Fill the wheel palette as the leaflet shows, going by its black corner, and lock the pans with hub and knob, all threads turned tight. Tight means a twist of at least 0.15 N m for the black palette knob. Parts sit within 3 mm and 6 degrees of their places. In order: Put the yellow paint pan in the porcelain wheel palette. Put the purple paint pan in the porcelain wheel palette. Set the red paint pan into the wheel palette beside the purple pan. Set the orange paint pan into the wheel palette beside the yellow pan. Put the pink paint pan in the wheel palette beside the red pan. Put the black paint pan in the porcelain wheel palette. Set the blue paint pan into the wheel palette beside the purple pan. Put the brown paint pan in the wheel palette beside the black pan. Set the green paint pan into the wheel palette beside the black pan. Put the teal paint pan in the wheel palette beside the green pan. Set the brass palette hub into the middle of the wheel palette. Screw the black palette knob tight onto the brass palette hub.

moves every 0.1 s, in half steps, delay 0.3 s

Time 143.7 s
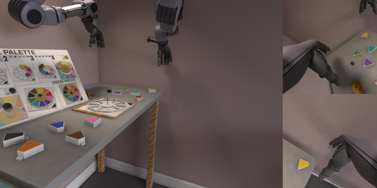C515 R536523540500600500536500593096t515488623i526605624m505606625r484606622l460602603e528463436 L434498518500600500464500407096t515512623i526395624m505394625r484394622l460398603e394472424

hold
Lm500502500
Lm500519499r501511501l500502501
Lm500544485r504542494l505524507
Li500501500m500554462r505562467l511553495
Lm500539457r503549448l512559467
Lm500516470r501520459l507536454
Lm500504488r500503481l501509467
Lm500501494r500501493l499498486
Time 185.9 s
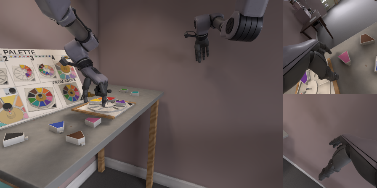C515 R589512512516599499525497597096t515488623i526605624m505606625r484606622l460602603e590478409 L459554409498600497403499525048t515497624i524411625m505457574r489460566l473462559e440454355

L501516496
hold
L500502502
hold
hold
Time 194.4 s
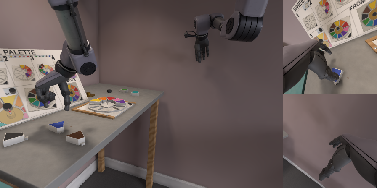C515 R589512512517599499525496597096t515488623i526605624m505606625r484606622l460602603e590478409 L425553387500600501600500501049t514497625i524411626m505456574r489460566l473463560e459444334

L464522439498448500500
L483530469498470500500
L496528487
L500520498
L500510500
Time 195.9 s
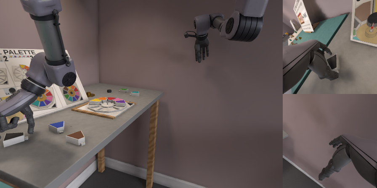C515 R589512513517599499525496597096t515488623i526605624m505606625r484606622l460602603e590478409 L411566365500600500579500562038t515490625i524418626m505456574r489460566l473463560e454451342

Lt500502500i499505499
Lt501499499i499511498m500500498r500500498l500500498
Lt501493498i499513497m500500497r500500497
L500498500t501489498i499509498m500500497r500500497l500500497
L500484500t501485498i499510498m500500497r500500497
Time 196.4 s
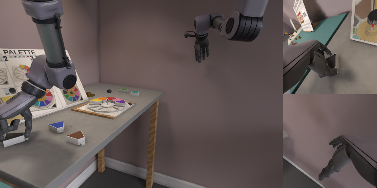C515 R589512512517599499525496597096t515488623i526605624m505606625r484606622l460602603e590478409 L411567365500600500578500563029t515485625i523426626m505456574r489460566l473463560e454451342

L500466500m500500497r500500497l500500498
L499448504t502487499i499511498m500500497r500500497l500500498
L505442509t503488499i499512498m500500497r500500497l500500498
L517452529500496502500
L533470555497492504500m500500497r500499497l500499498
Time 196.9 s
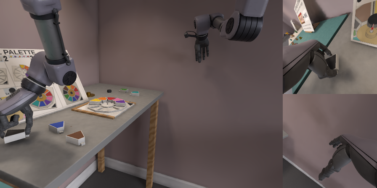C515 R589512512517599499525496597096t515488623i526605624m505606625r484606622l460602603e590478409 L411562365500600500578500563028t514485624i523427626m505456569r489460561l473463556e451446339

L549488582497490504500
L558498596497488504500
L562500600495486505500m500499498r500498499l500499498
L562500606495486505500
L561502604495488505500
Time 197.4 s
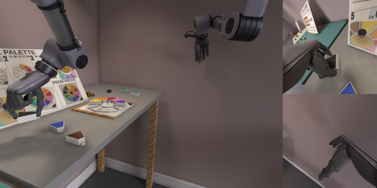C515 R589512513517599500525496597096t515488623i526605624m505606625r484606622l460602603e590478409 L419553379498600498574503567028t515485624i523427626m505456565r488459557l473462553e456451341

L561502604495486505500
L563502604495486505500
L561502604495486505500
L559500602495488505500
L559502602495488505500
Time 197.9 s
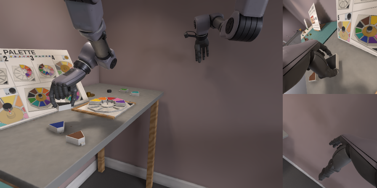C515 R589512512517599500525496597096t515488623i526605624m505606625r484606622l460602603e590478409 L436553407493600493564510576029t515485624i523427626m505455563r488457556l472461551e473470363

L553508589495488503500
L546516575497490504500
L528528550500494502500
L514536523500496500500
L505530507
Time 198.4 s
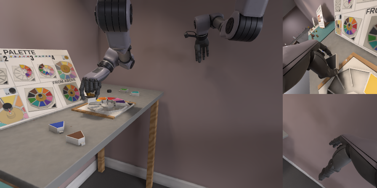C515 R589512513517599500525496597096t515488623i526605624m505606625r484606622l460602603e590478409 L451554433490599487554516582029t515485624i523427626m505455563r488457556l472461551e486479390

L502518502
hold
hold
hold
L498500498
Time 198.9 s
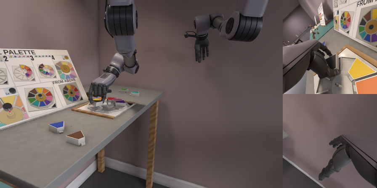C515 R589512512517599499525496597096t515488623i526605624m505606625r484606622l460602603e590478409 L454561438489599487552517584029t515485624i523427626m505455563r488457556l472461551e486479397

L496502497500498500500
L494502497
L496504497
L498506498
L500510500
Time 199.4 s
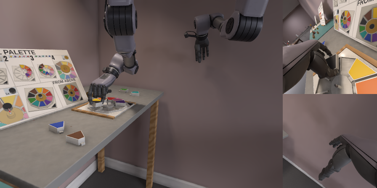C515 R589512513517599499525496597096t515488623i526605624m505606625r484606622l460602603e590478409 L453561438489599487552517584029t515485624i523427626m505455563r488457556l472461551e486479396

L500510502
L501508504502500498500
L504506503505500495500
L500508500512500490500
L495510495517500485500
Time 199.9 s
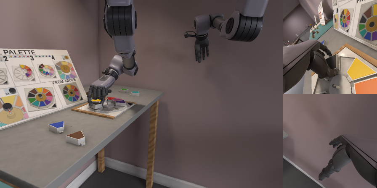C515 R589512513517599499525496597096t515488623i526605624m505606625r484606622l460602603e590478409 L453564438490599487552516584029t515485624i523427626m505455563r488457556l472461551e486479398

L495508493515500486500
L497506493510500492500
L500504498505500497500
hold
hold
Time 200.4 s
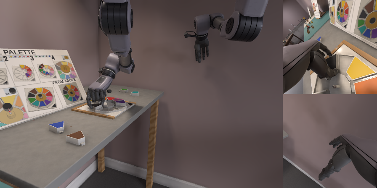C515 R589512513517599499525496597096t515488623i526605624m505606625r484606622l460602603e590478409 L453565437500600499553501585028t515485624i523428626m505455563r488457556l472461551e483479390

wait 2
Lt501494500i500507499l500499500
Lt500499500i500501500l500499500
Lt500501500i500499500l500501500
Ll500501500
L500502498i500498500
L500498498t500501500
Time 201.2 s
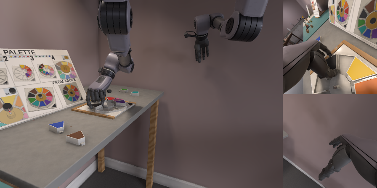C515 R589512513517599499525496597096t515488623i526605624m505606625r484606622l460602603e590478409 L453565438500600499553501585030t515487625i523427626m505455563r488457556l472460551e483479390

L500486500t500505500i500495500
L500470500t500508500i501490500m500501505r500502504l500501504
L499456496500502500500t500510500i501488500m500502507r500503506
L496450489498508498500t500508500i501489500m500501507r500502507l500501505
L487460469497530495500t500504500m500500506r500501506l500500505
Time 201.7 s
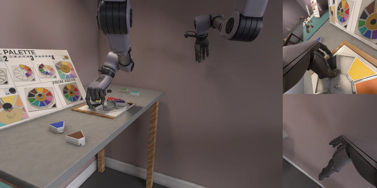C515 R589512513517599499525496597096t515488623i526605624m505606625r484606622l460602603e590478409 L453562437500600500553500585038t515491625i523421626m505456564r488458557l473461552e482478388

L477474447493554495500t501500500i500498500r500500504l500500504
L469490421489576494500m500500503
L462496404485594493500
L459500397483600495500t500499500
L459500397482602499500
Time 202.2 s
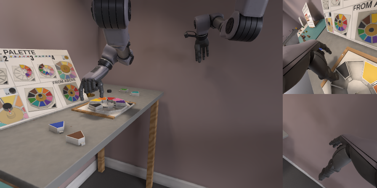C515 R589512513517599499525496597096t515488623i526605624m505606625r484606622l460602603e590478409 L449553426504600493581501559049t515498625i524411626m505457573r489460566l473462559e482474370

L461500398484604501500
L465502398485602503500
L469508409487590506500
L475514422491576506500
L485526447495552505500
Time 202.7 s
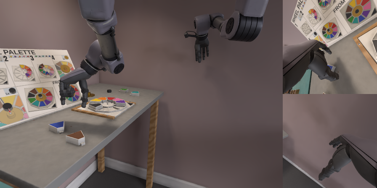C515 R589512512517599499525496597096t515488623i526605624m505606625r484606622l460602603e590478409 L438553398490597478595503469048t515497625i524411626m505457574r489460566l473462559e475454339

L493532470498528502500
L497528491
L496516497
L498508500
hold
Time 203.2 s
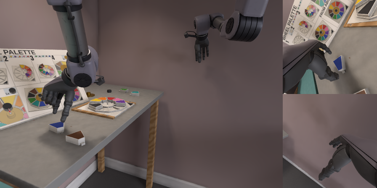C515 R589512513517599499525496597096t515488623i526605624m505606625r484606622l460602603e590478409 L434558386477595480574504433048t515497625i524411626m505457574r489460566l473462559e467447334

hold
hold
L500516500t500497500i500502500
L502532500500502500500t500494500i500506500
L502532500t500491500i499509500
L500524500t500490500i499510500
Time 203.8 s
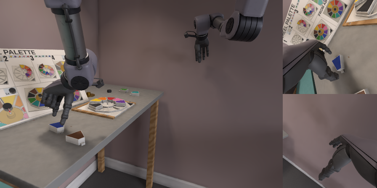C515 R589512512517599499525496597096t515488623i526605624m505606625r484606622l460602603e590478409 L433560386477595480574504433048t515497625i524411626m505457574r489460566l473462559e467448335

L500516500t500490500i499510500
L500510500t500491500i500505500
Li500505500
Lt500501500i499505499
Lt500498499i499510498m500500498r500500498l500500498
